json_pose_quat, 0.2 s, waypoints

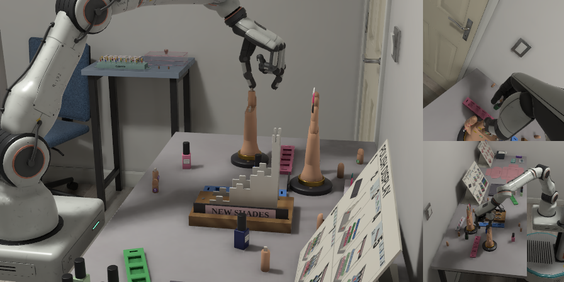R 550 529 229, -1 2 -100, 100 10 -1, 24, tips 21 36 176, 22 99 179, 9 62 105, -14 57 93, -31 56 84. Base. Camera 696 -1105 627, -17 93 -33, 98 18 -1
{"arm": {"position": [0.550, 0.529, 0.229], "rotation": [0.009, -0.672, -0.741, -0.002], "gripper": 0.024, "thumb": [0.021, 0.036, 0.176], "index": [0.022, 0.099, 0.179], "middle": [0.009, 0.062, 0.105], "ring": [-0.014, 0.057, 0.093], "little": [-0.031, 0.056, 0.084]}, "base": [0.000, 0.000, 0.000]}

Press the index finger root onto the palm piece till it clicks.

{"arm": {"position": [0.551, 0.528, 0.206], "rotation": [0.001, -0.673, -0.739, -0.001], "gripper": 0.025, "thumb": [0.021, 0.033, 0.177], "ring": [-0.014, 0.058, 0.093], "little": [-0.030, 0.056, 0.084]}}
